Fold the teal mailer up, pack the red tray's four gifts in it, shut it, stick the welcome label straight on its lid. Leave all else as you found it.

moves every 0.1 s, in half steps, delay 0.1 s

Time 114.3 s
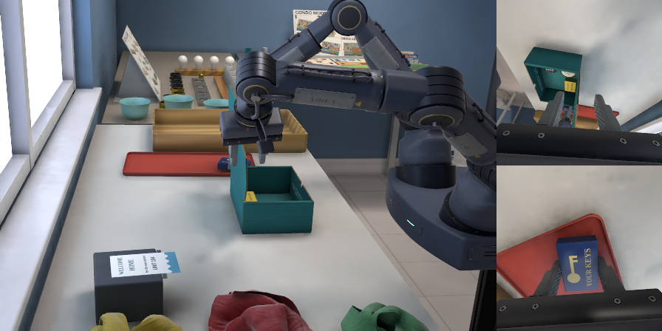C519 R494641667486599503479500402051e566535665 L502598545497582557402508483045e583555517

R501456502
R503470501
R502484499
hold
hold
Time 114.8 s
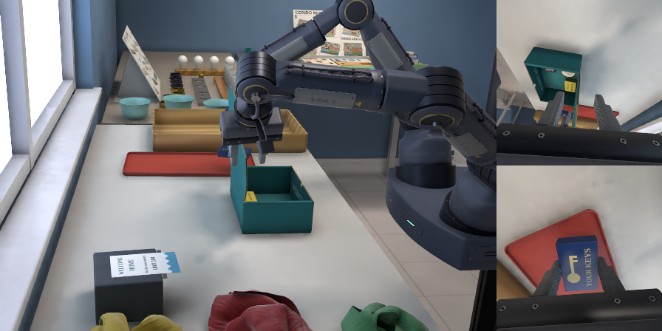C519 R494634667486599503479500402051e568533666 L502598545497582557402508483045e583555517

R501498502
R502498499498498501500
R505494493498492501500
R511490482500482500500
R516484471500472500500
R521480463500464500500
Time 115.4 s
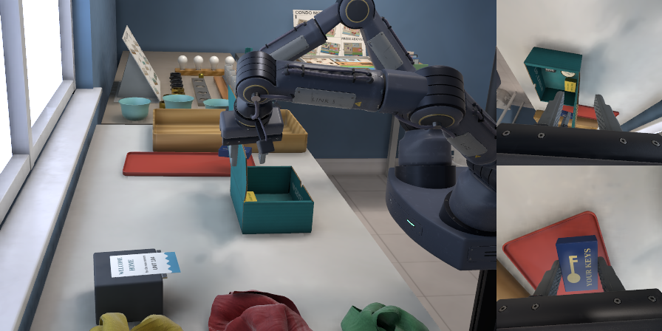C519 R496632664486599501491500400051e570531667 L502598545497582557402508483045e583555517

R521478460500460500500
R520478459500460500500
R520480459500460500500
R521480460500460500500
R520478461500460500500
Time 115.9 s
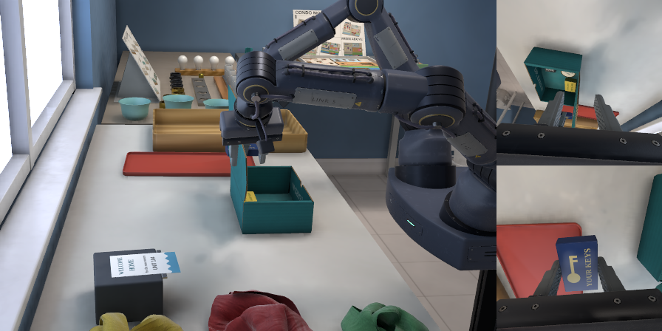C519 R501627653486599496527500404051e575528668 L502598545497582557402508483045e583555517

R521478460499460498500
R521480460500460500500
R521480460500462500500
R520482459500460500500
R520484459498460501500
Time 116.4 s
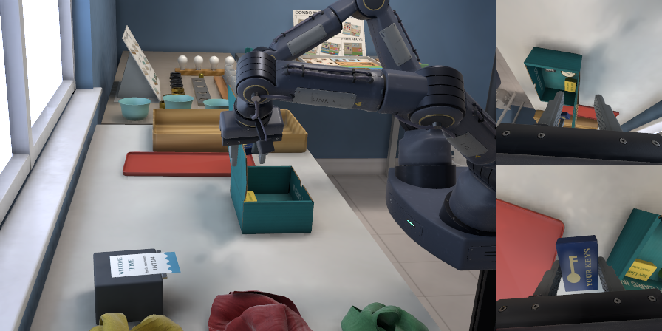C519 R505622643488599492556500417051e578526670 L502598545497582557402508483045e582555517

R521488460498460501500
R521490460500460500500
R520492461499462498500
R520494459499462498500
R521496460500460500500
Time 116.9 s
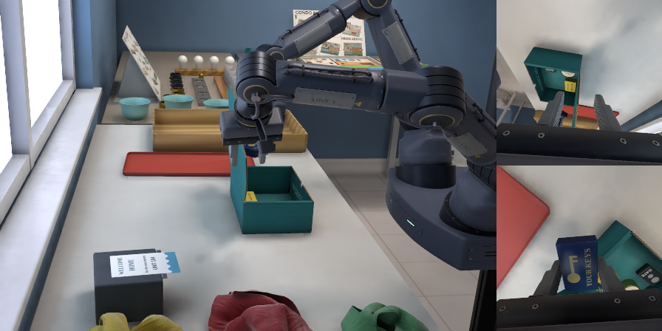C519 R510620633492599488582499443051e578526670 L502598545497582557402508483045e582555517

R521496460500460500500
R520496461498460501500
R520498461498460501500
R521500460500460500500
R521500460500462500500
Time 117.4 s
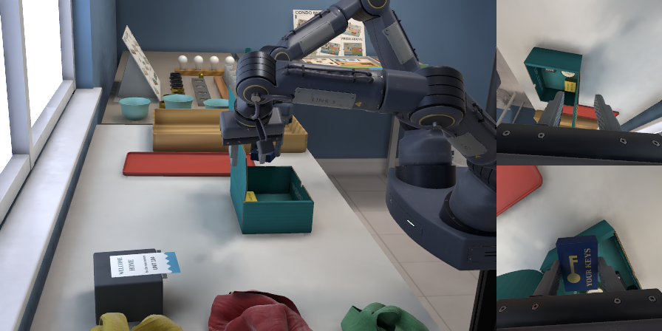C519 R516620621498599486598500480051e576527668 L502598545497582557402508483045e583555517

R521500460500462500500
R521506463500462500500
R518520467500466500500
R515536473498472501500
R510562485498484501500
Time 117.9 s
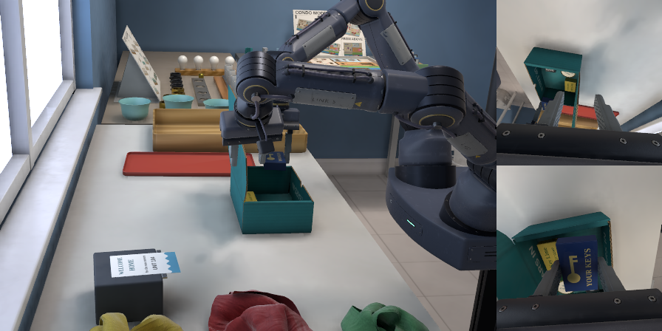C519 R520624612502599486599500512051e572530665 L502598545497582557402508483045e583555517

R504580495500494500500e468526477
R503578501
R503560501
R502544503
R502534503500500500510
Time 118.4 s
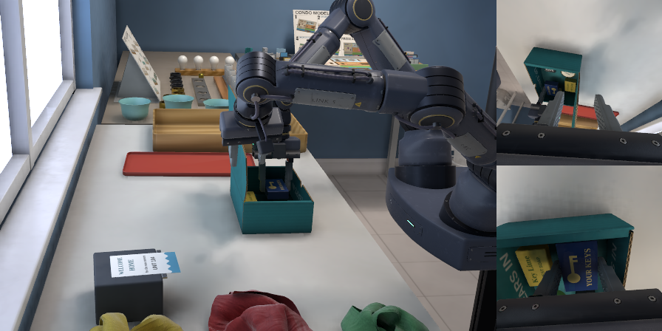C519 R521641611503599486599499514051e565535661 L502598545497582557402508483045e583555517

R501518502500500500509
hold
hold
hold
hold
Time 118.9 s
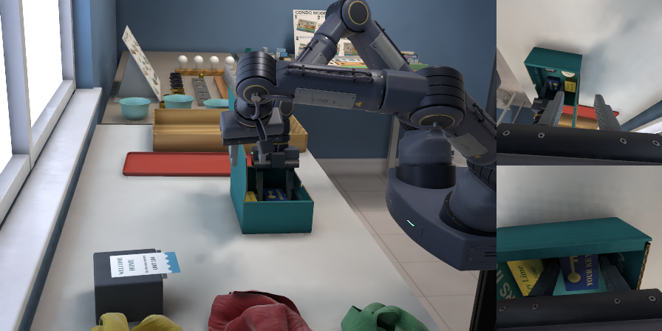C519 R521644611503599486599499514060e564537660 L502598545497582557402508483045e583555517

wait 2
R503482501
R503460501
R501428502 L503498501
R500404504498500501496
R497398511
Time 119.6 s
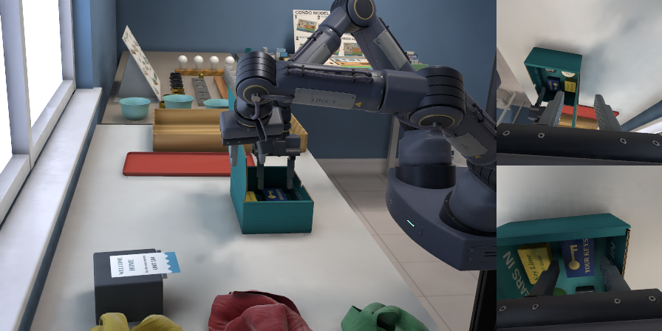C519 R521628611502599485599500514060e570532664 L502598545497582557402508483045e583555517

R490410524496500497500
R481424548491500496500
R472434569487500493500
R468438582484500493496
R465438584484500493500
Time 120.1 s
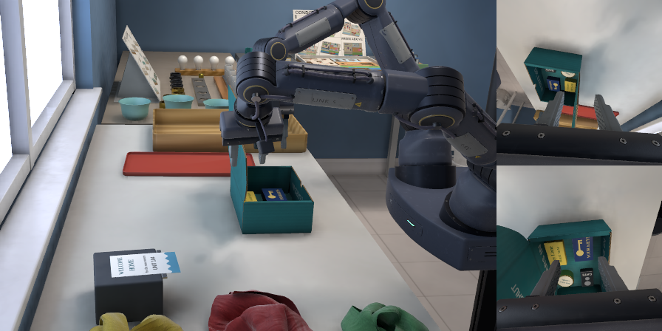C519 R514609626507597476599497514052e576528675 L502598545497582557402508483045e582555517

R463438585484500495496
R461440582484502495500
R454448565484502493497
R445460540487500493496
R429474513488500495500
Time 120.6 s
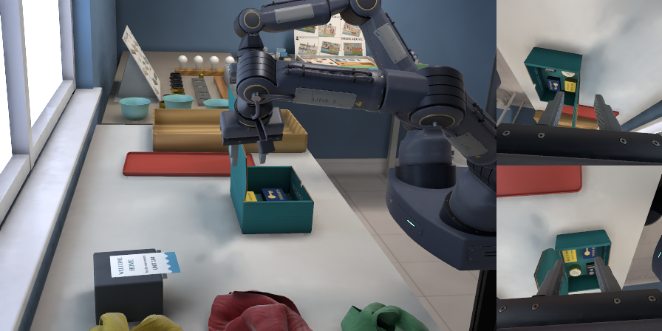C519 R503597642511593464599494514044e572532683 L502598545497582556402508483045e583555517

R423486490488500495500
R435496482491500496500
R454500484495500498500
R478498489
R494498497498502501500
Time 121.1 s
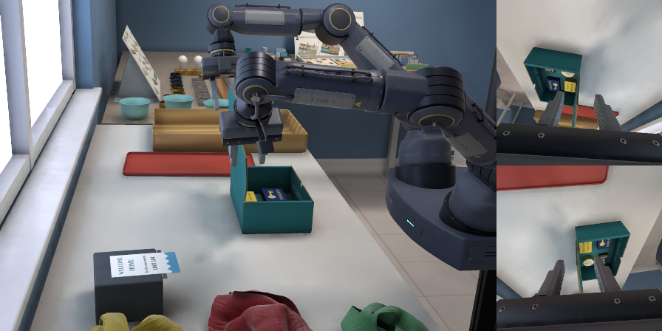C519 R488595639514590458599492515044e558545678 L502598545497582556402508483045e583555517

hold
hold
hold
hold
Re492512511
Re488518520
